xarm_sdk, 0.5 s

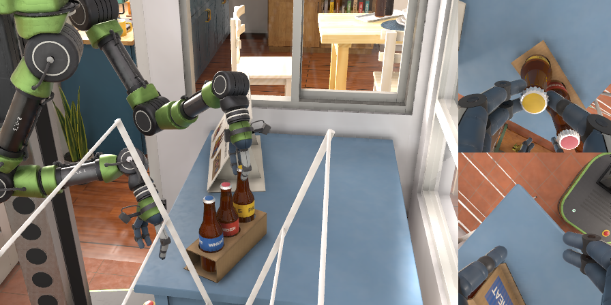R 265 -293 855, -1 -14 -99, -63 77 -10, 65, tips 0 -41 141, 12 41 142, -12 41 142. L 507 -183 1016, 1 4 -100, 26 -97 -4, 19, tips 0 20 145, 12 -18 147, -12 -14 146. Camera 458 -1431 1730, 1 89 -46, 100 -3 -3
right.set_servo_cartesian([265.5, -292.8, 854.6, -174.2, -5.7, -141.4])
right.set_gripper_position(437)
right.move_thumb(0.0, -41.2, 141.1)
right.move_index(11.5, 40.7, 141.9)
right.move_middle(-11.5, 40.6, 142.1)
left.set_servo_cartesian([507.2, -182.7, 1016.4, -177.9, -1.2, 14.9])
left.set_gripper_position(127)
left.move_thumb(0.0, 20.0, 144.6)
left.move_index(11.5, -17.9, 147.1)
left.move_middle(-11.5, -14.0, 146.1)

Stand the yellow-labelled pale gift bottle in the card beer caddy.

right.set_servo_cartesian([265.2, -292.8, 854.7, -174.1, -5.7, -141.4])
right.set_gripper_position(435)
right.move_thumb(0.0, -41.2, 141.2)
right.move_index(11.5, 40.9, 142.5)
right.move_middle(-11.5, 40.5, 142.1)
left.set_servo_cartesian([506.7, -182.5, 1006.9, -178.0, -1.4, 14.9])
left.set_gripper_position(28)
left.move_thumb(0.0, 4.9, 138.7)
left.move_index(11.5, -1.3, 140.6)
left.move_middle(-11.5, -2.5, 141.6)
